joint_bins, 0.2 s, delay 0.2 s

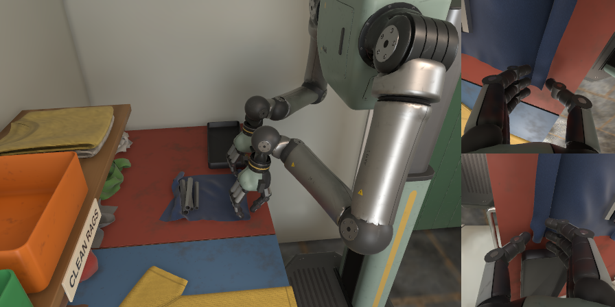R joints -7 24 -43 126 23 -96 15, 353 -117 832, 21 -1 -98, 96 19 21, 24, tips 0 -22 145, 23 20 146, 0 20 147, -23 20 147. L joints 13 27 -71 121 58 -101 27, 358 77 830, 22 1 -98, -96 -19 -21, 24, tips 0 22 145, 23 -20 147, 0 -20 146, -23 -20 147. Torso joints 812. Base. Camera 444 830 1511, -5 -84 -54, -100 7 -3

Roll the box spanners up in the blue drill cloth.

133 124 132 129 133 121 119 58 128 128 128 128 129 128 128 128 128 128 128 128 133 127 133 129 126 120 126 60 128 128 128 128 128 128 128 128 128 128 128 128 128 128 128 128
